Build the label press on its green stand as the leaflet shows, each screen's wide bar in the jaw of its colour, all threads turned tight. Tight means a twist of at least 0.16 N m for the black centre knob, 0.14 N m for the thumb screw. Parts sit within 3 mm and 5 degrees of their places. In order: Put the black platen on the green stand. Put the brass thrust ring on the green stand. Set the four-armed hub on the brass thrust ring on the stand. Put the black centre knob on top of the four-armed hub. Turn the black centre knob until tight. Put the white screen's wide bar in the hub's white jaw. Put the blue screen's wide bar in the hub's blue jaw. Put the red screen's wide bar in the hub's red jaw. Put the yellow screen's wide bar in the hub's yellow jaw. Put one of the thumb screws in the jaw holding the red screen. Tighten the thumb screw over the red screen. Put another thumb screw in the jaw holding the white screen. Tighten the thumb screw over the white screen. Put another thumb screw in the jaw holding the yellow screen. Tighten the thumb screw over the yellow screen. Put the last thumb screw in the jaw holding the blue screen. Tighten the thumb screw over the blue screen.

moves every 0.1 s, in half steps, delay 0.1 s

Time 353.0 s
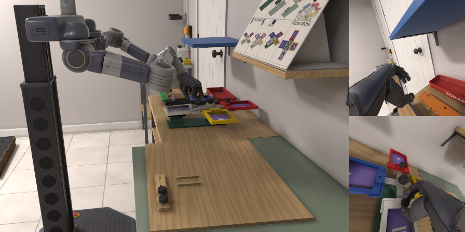C518 R518602625500600500588500452017t514531624i524563625m506563624r490542556l478542551e486560560 L507589737555575537485553416034t515477624i524429625m507429625r490459566l479461560e414538736

R500498496500534500500t501500500i500501500m500501500r501499501l500499501
R500498496500498500500t501498500i500503500m500502500e502492500
R500500496500476500500t501498500i500503500m500503500e504490479
R498500498500444500500t501497500i500504500m500504500
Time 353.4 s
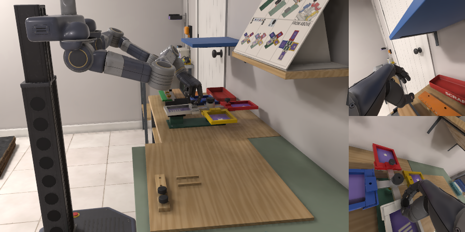C518 R519602625500600500585500447023t514527624i524565625m506565625r491541557l478541552e486559562 L507589737555575537485553416034t515477624i524429625m507429625r490459566l479461560e414538736

R498500498500414502500t501496500i500504500r500499502l501499502
R498500496500398502500m500502500r499501504l501499504e492494400
R498500496500394500500t501498500m500502500r499499505l501499503
R498498496500396500500e479496408
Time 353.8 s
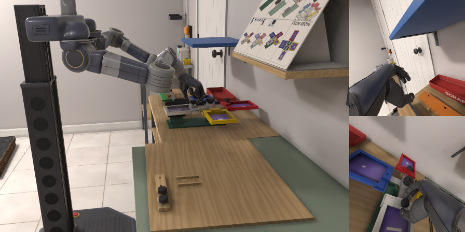C518 R519602625499600499599501514030t515524624i524569625m506568625r490541561l479540555e484558542 L507589737555575537485553416034t515477624i524429625m507429625r490459566l479461560e414538736

R498498498500398500500r500500502l500499504
R498498498502404500500r500500502e480488438
R500498498502412500500r500500502
R502496498502418500500r500500502
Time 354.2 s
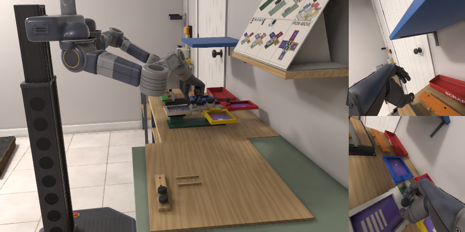C518 R518602624500600498565501576030t515524624i524569625m506569625r490540564l478539559e480556529 L507589737555575537485553416034t515477624i524429625m507429625r490459566l479461560e414538736

R500498500502420502500r500500502
R500500498502418502500l501501501
R500498498502414500500e512508533
R498498498500408498500
